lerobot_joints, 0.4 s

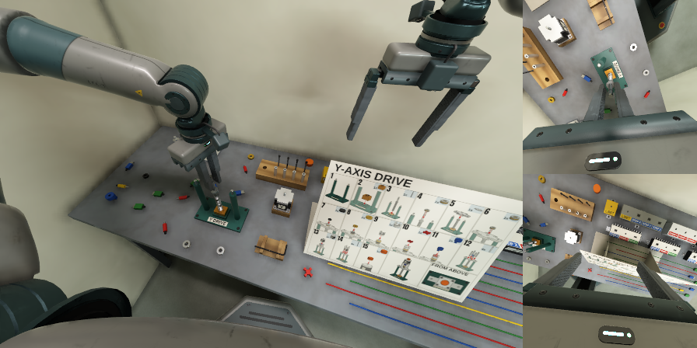R joints 110 43 -83 116 -68 102 -104, 498 -200 1129, 0 0 -100, 0 -100 0, 128. L joints 116 44 -114 134 -81 73 150, 436 195 969, 0 0 -100, -90 43 0, 21. Torso joints 676. Base. Head 9 50. Camera 131 12 1397, 63 10 -77, 15 -99 0
{"right_j1.pos": 109.8, "right_j2.pos": 43.3, "right_j3.pos": -83.0, "right_j4.pos": 115.7, "right_j5.pos": -67.8, "right_j6.pos": 101.7, "right_j7.pos": -104.3, "right_grip.pos": 100, "left_j1.pos": 115.6, "left_j2.pos": 43.8, "left_j3.pos": -114.4, "left_j4.pos": 134.4, "left_j5.pos": -81.0, "left_j6.pos": 73.1, "left_j7.pos": 149.6, "left_grip.pos": 16, "t1.pos": 676.4, "forward.pos": 0.0, "left.pos": 0.0, "turn_left.pos": 0.0, "pan.pos": 8.7, "tilt.pos": 50.0}

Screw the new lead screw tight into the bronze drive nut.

{"right_j1.pos": 109.8, "right_j2.pos": 43.3, "right_j3.pos": -83.0, "right_j4.pos": 115.7, "right_j5.pos": -67.7, "right_j6.pos": 101.7, "right_j7.pos": -104.3, "right_grip.pos": 100, "left_j1.pos": 116.4, "left_j2.pos": 43.6, "left_j3.pos": -115.3, "left_j4.pos": 134.5, "left_j5.pos": -80.7, "left_j6.pos": 72.4, "left_j7.pos": 167.6, "left_grip.pos": 5, "t1.pos": 676.0, "forward.pos": 0.0, "left.pos": 0.0, "turn_left.pos": 0.0, "pan.pos": 8.7, "tilt.pos": 49.8}
